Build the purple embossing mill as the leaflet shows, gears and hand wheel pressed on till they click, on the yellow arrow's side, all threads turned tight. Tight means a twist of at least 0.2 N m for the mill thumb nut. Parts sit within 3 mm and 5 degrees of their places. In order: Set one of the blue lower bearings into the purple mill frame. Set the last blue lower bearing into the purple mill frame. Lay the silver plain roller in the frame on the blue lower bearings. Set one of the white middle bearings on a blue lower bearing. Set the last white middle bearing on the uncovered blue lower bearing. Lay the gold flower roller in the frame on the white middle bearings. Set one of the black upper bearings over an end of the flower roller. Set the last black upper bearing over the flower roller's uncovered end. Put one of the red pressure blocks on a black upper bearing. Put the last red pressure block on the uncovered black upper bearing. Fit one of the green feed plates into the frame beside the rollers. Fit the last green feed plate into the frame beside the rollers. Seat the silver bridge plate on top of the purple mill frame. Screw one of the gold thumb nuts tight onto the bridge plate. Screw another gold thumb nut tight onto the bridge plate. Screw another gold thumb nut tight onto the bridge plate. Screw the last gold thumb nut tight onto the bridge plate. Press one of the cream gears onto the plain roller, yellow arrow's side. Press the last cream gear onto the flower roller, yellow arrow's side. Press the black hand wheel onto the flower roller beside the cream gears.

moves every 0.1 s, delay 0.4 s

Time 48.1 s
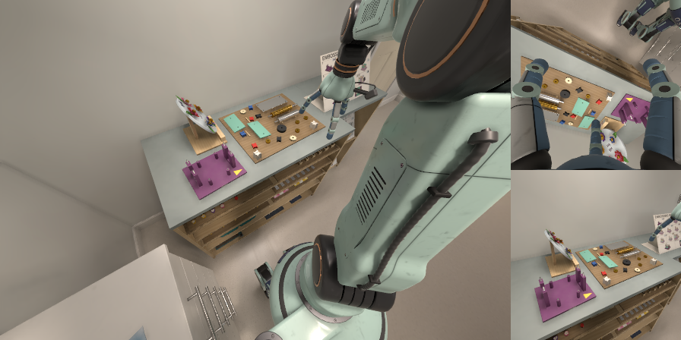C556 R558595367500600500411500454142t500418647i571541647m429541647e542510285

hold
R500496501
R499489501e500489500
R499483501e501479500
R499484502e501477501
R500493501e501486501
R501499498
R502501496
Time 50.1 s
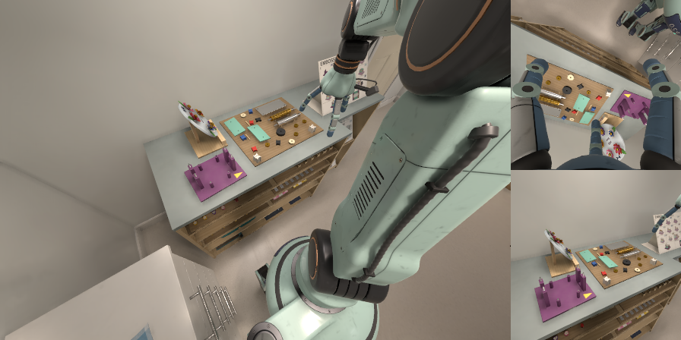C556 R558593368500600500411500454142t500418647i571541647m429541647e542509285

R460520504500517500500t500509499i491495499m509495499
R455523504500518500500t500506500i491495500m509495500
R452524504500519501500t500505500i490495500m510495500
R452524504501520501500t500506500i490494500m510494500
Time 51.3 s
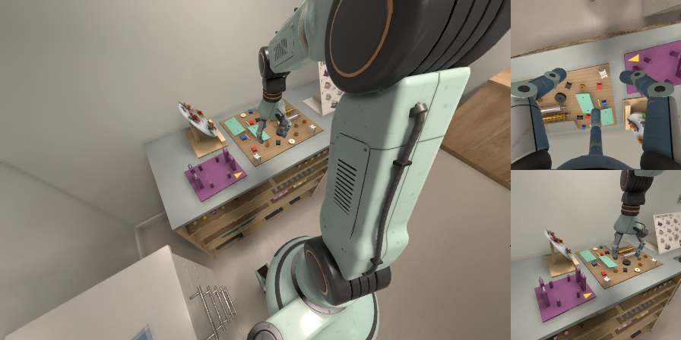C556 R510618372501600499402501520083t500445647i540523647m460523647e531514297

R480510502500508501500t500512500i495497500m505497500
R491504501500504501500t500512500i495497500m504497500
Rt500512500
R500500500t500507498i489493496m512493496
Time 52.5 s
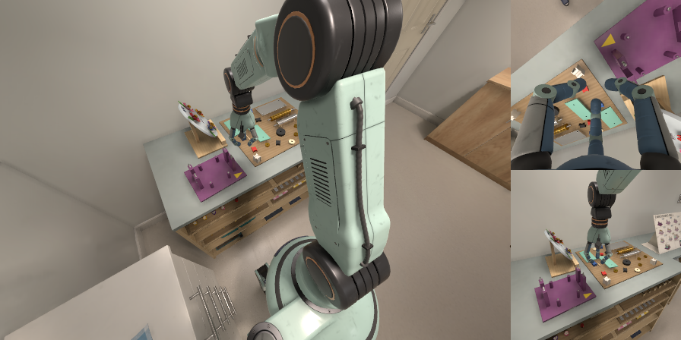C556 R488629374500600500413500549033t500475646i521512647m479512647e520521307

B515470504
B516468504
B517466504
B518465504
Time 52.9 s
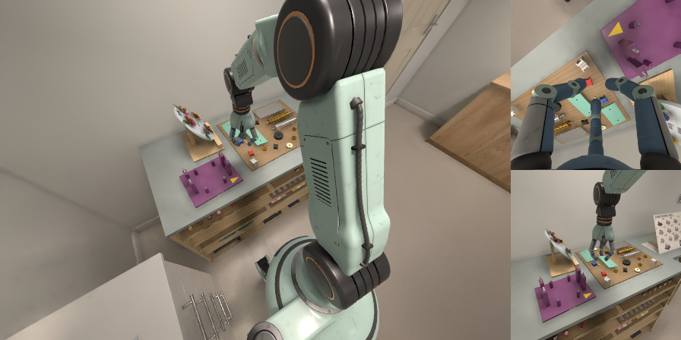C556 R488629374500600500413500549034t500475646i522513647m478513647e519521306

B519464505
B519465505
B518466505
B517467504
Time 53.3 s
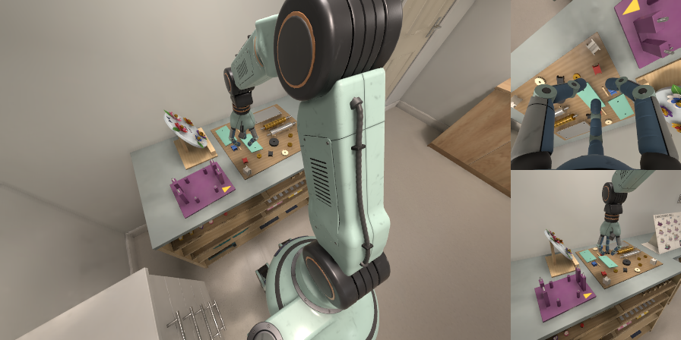C556 R488629374500600500413500549034t500475646i522513647m478513647e519521305

B515470504
B513474503
B512478503
B510482502
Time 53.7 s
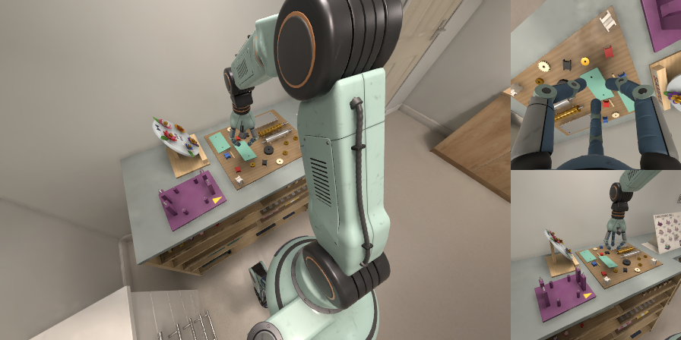C556 R488629374500600500413500549034t500475646i522513647m478513647e519521305

B507487502
B504493501
hold
hold
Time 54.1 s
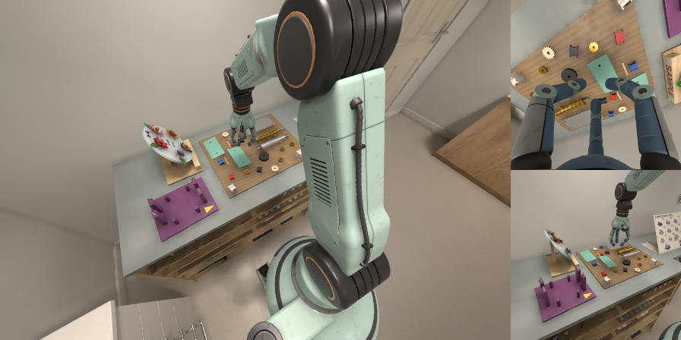C556 R488629374500600500413500549034t500475646i522513647m478513647e519521306

hold
hold
R499501501
R491506501
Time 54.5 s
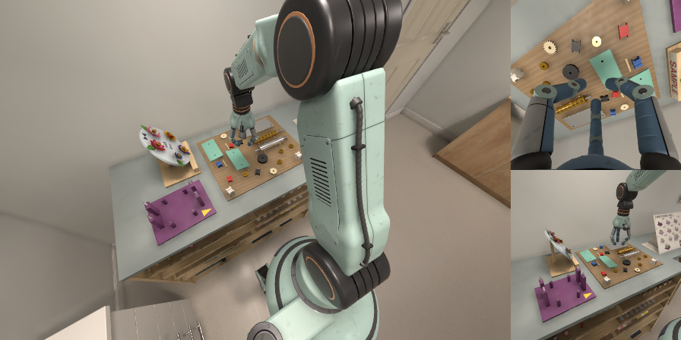C556 R488629374500600500413500549034t500475646i522513647m478513647e520521307

R482513502
R472519504
R464525504
R458529505
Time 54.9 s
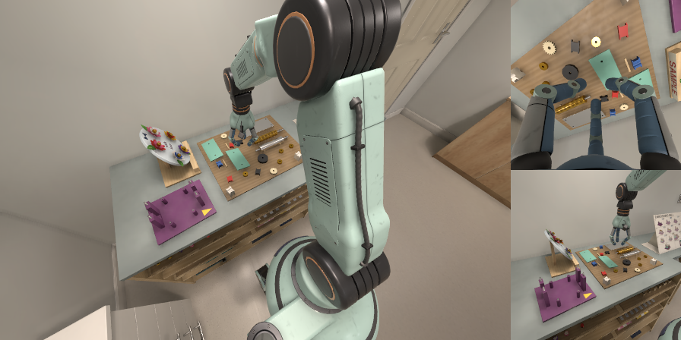C556 R487630374500600500413500549034t500475646i522513647m478513647e520521307

R457531505
R463532504
R472532503
R485527502
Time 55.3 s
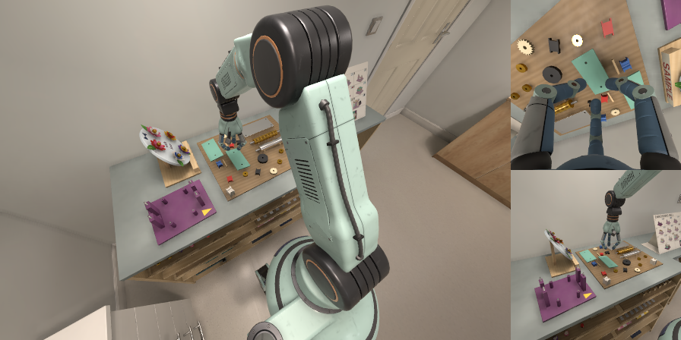C556 R474639376501600500413501549034t500475646i522513647m478513647e512528312

R496520500
R500510500
hold
hold
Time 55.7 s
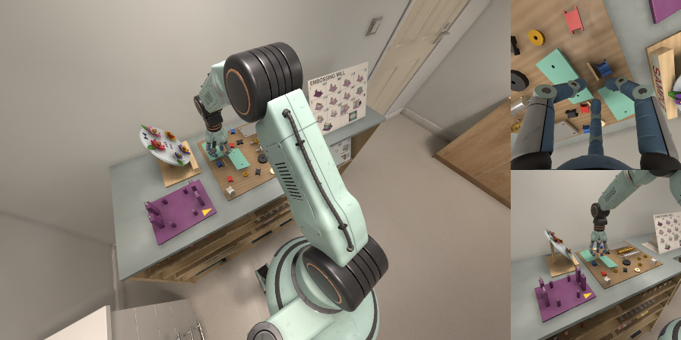C556 R459653377501600499413501549034t500475646i522513647m478513647e502539319

hold
Rt500511500i511506500m510494500
hold
Rt500509500
hold
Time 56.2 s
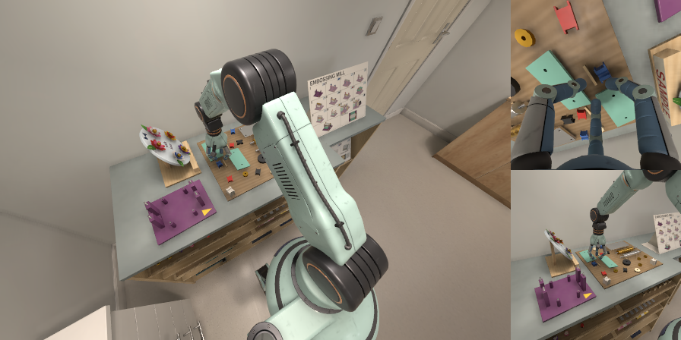C556 R459657378500600500413500549034t500475646i522513647m478513647e500542321

hold
hold
hold
hold
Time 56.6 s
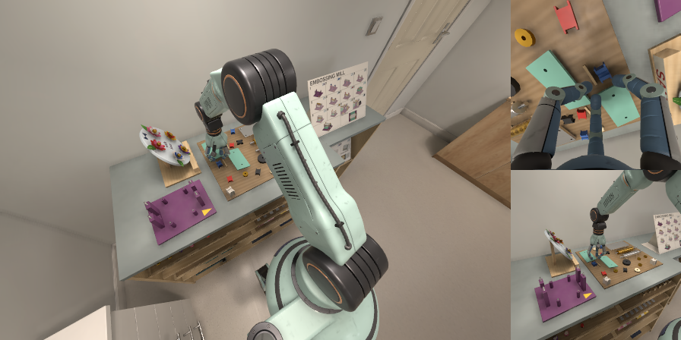C556 R459657378500600500413500549028t500486647i532518647m487507647e500542321

hold
R500508499500499500500
R500516498
R499518499
R500516499
R500514499
R500512500
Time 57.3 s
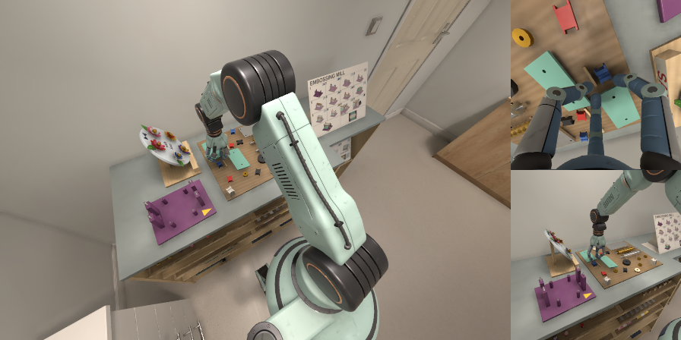C556 R459659377500600500413500549027t500486647i533519647m488507647e500543321

R500508500
R500504500
R499502499
R497502498
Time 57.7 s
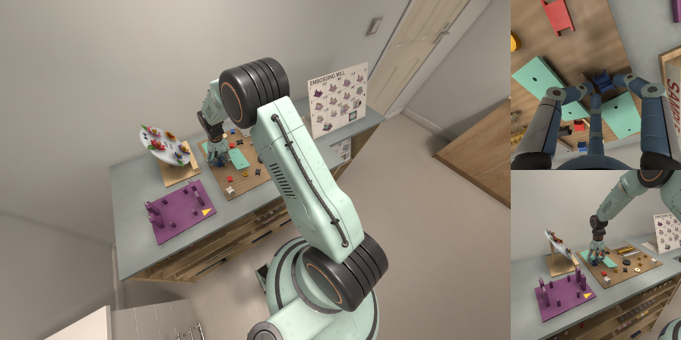C556 R459666377500600500413500548027t500486647i533519647m488507647e498546323

R496502497
R496502497m500502500
R497502498
R499502500m500501500
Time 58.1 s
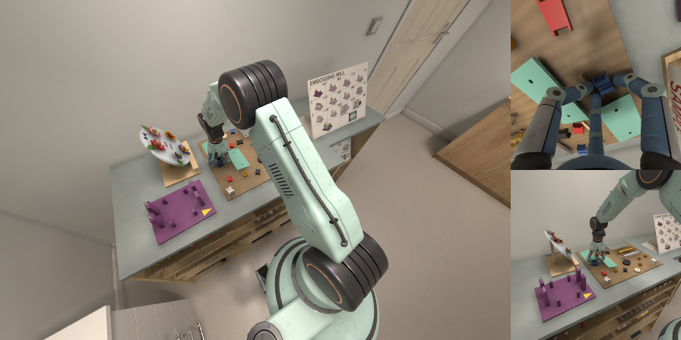C556 R458667377500600500413500548027t500486647i533519647m488506647e497547324

R500502500
R500502500m500499500
hold
hold
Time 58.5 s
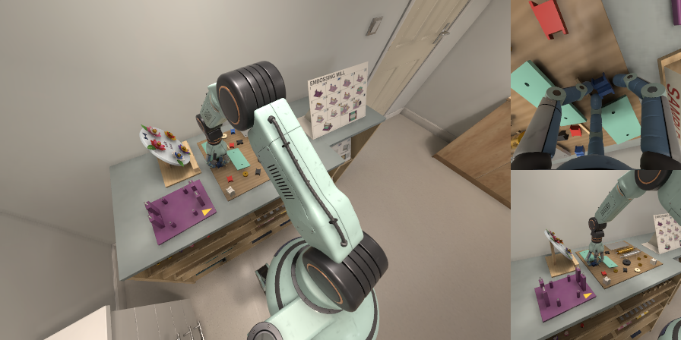C556 R457668376500600500413500548028t500486647i533519647m488508647e497548323

hold
Ri496498500
hold
Ri496498500
Ri496498500
Ri496498500
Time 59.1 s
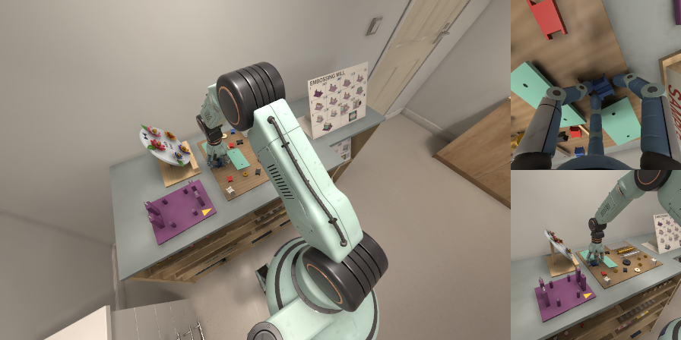C556 R457669376500600500413500548027t500486647i533519647m488507647e496548324

Ri496498500
Ri496497500
Ri496497500
Ri496497500
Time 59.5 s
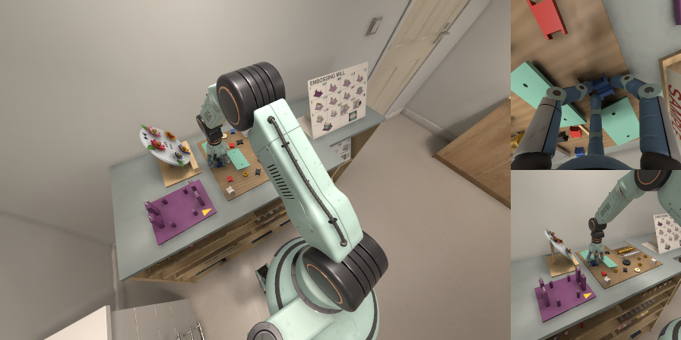C556 R457669376500600500413500548024t500486647i528516647m488507647e496548324

Rt500501500i495497499m501501500
Ri494497499m502502500
Ri493496498
R500500500t500502499m503502499
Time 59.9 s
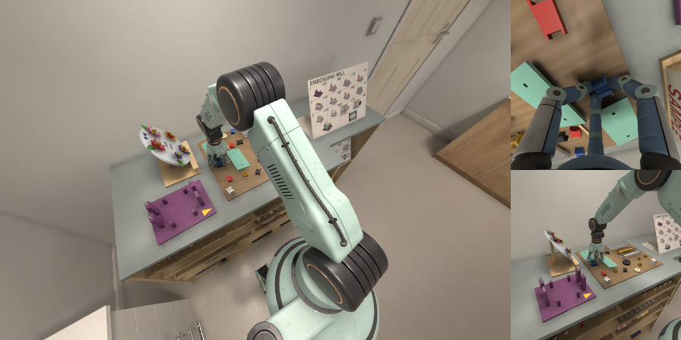C556 R457668376500600500413500548022t500486647i525515648m488506647e496548324

R500495500m504502499
R500489500
R500483500
R500479500
R500480500
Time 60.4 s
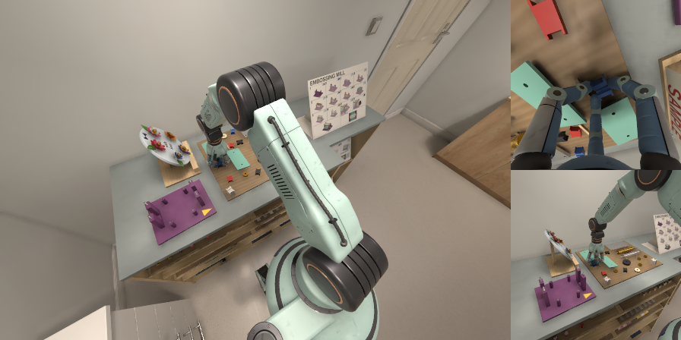C556 R457668376500600500413500548021t500486647i525514648m488507647e496548324

R500484500
R500492500
hold
hold
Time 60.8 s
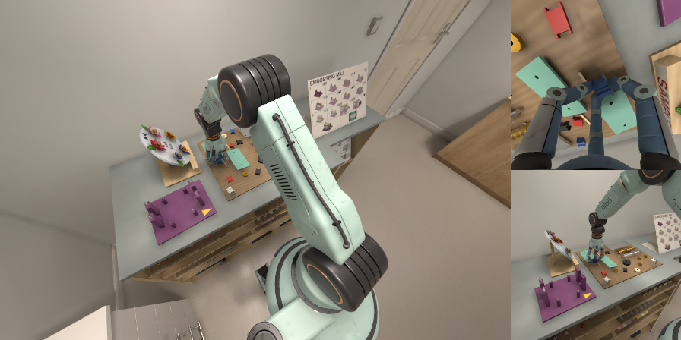C556 R457660376500600500413500548021t500487647i525514648m488507647e498544322

R495493493
R489485485
R481478475
R476474467500500501500
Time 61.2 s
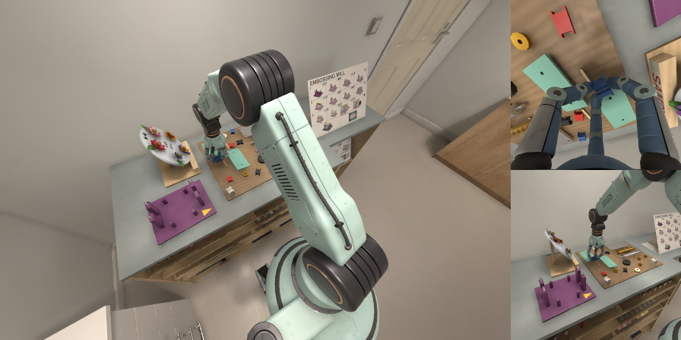C556 R457657376500600500413500548021t500487647i525514648m488507647e499542320

R473470463
R472469461
R471469461
R471471460499500501500
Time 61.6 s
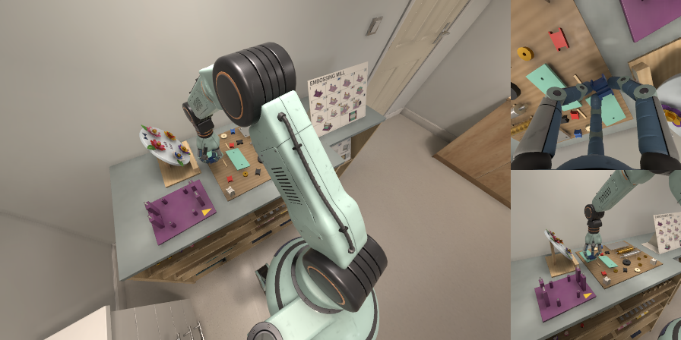C556 R451650368500600500413500548021t500487647i525514648m488507647e498538315

R469476459
R468484457
R467495455499499501500
R466502455
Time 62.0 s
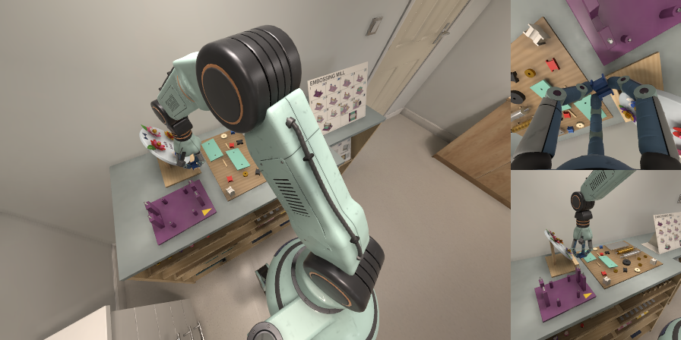C556 R438636351499600501413499548021t500487647i525514648m488507647e497530304

R466506455
R466507455499500501500
R469507458
R474507464
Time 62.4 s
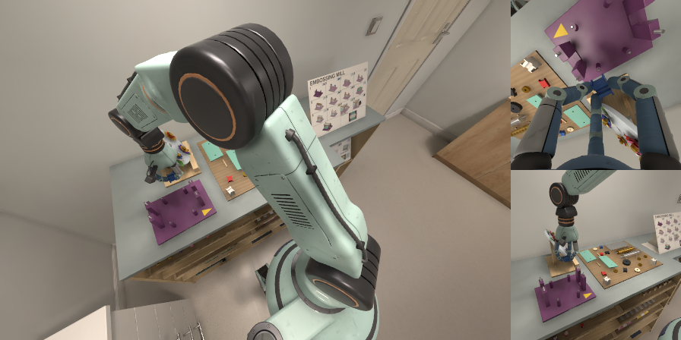C556 R424631332498600500412498548021t500487647i525514648m488507647e493527294

R484513477
R493518490
R498519498
R500517500
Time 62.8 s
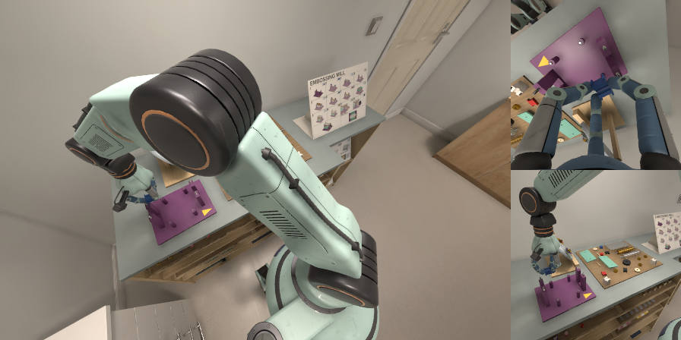C556 R409634313498600500412498548021t500487647i525514648m488507647e485531288

R500510500
hold
hold
hold
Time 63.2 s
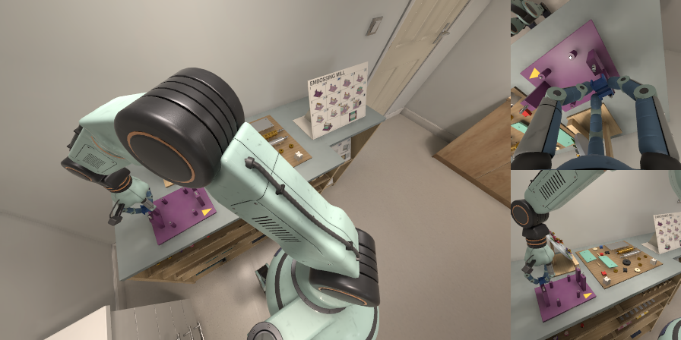C556 R406641308497600500412498548021t500487647i525514648m488507647e480534286

hold
R499504501499499500500
R498507501
hold
R499501500
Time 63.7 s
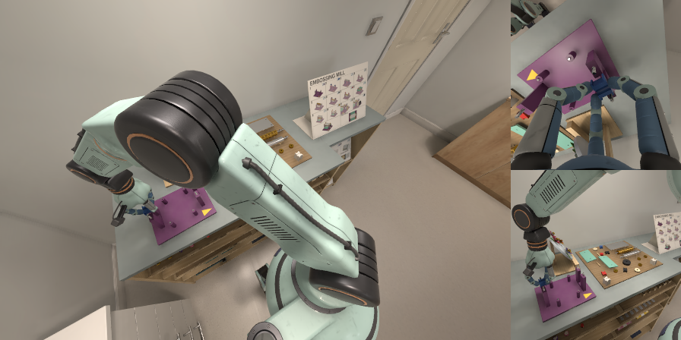C556 R406643308497600499412498548021t500487647i525514648m488507647e479535286

hold
hold
hold
hold
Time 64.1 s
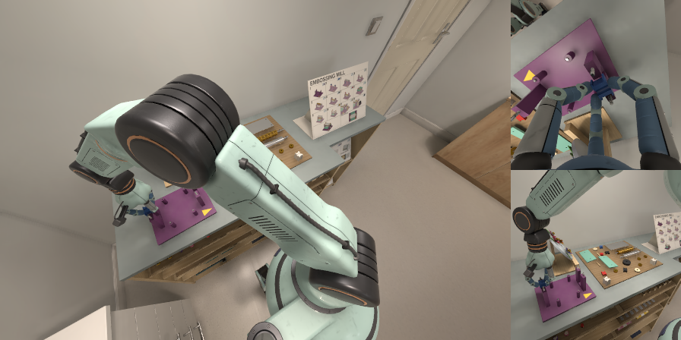C556 R406645309497600499412498547021t500487647i525514648m488507647e478536287

R499500500500500499500
R499502500
R500504500
R501504500
R501504500
R500504500
hold
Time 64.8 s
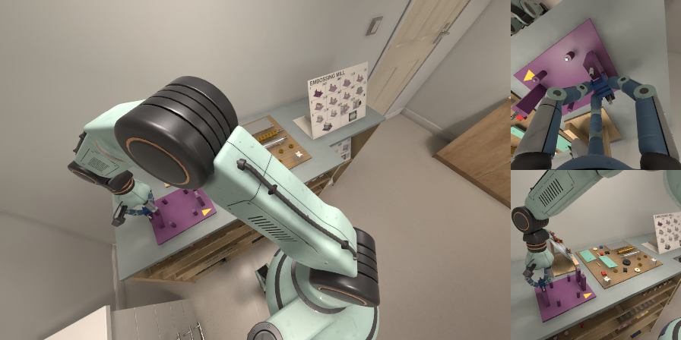C556 R405645309498600499412499547021t500487647i525514648m488507647e478537287

hold
hold
hold
R500507500
